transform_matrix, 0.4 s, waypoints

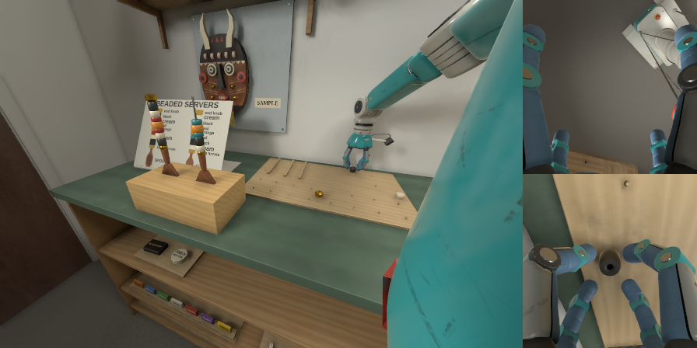R 281 -781 837, 0 1 -100, 54 84 0, 37, tips 0 -25 123, 24 0 124, 0 25 123, -26 0 123. L 454 160 1274, 0 0 -100, 0 -100 0, 126, tips 0 73 123, 73 0 123, 0 -73 123, -73 0 123. Base. Head -49 26. Camera 137 -69 1103, 59 -68 -44, -75 -66 0
right matrix: -0.845 0.535 -0.004 0.281 0.535 0.845 0.008 -0.781 0.008 0.005 -1.000 0.837; gripper: 0.037; thumb: 0.000 -0.025 0.123; index: 0.024 0.000 0.124; middle: 0.000 0.025 0.123; ring: -0.026 0.000 0.123
left matrix: 1.000 -0.004 0.001 0.454 -0.004 -1.000 -0.002 0.160 0.001 0.002 -1.000 1.274; gripper: 0.126; thumb: 0.000 0.073 0.123; index: 0.073 0.000 0.123; middle: 0.000 -0.073 0.123; ring: -0.073 0.000 0.123
base: 0.000 0.000 0.000
head: -0.849 0.451

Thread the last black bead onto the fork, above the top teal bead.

right matrix: -0.845 0.535 -0.004 0.282 0.535 0.845 0.008 -0.780 0.007 0.004 -1.000 0.821; gripper: 0.022; thumb: 0.000 -0.018 0.123; index: 0.015 0.000 0.123; middle: 0.000 0.016 0.123; ring: -0.018 0.000 0.123
left matrix: 1.000 -0.004 0.002 0.454 -0.004 -1.000 -0.002 0.160 0.002 0.002 -1.000 1.274
